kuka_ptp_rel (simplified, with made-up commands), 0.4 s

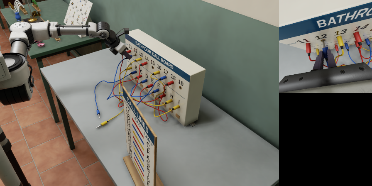R joints -75 98 93 103 -79 -54 -33, 832 199 212, 58 -1 -81, -2 -100 0, 14. Torso joints 688. Base. Camera 205 -852 885, 44 66 -60, 83 -56 -2

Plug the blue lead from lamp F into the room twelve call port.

PTP_REL {A1 1.18, A2 -0.26, A3 -0.07, A4 -1.66, A5 -0.23, A6 -0.18, A7 0.66}
GRIP(0.5)
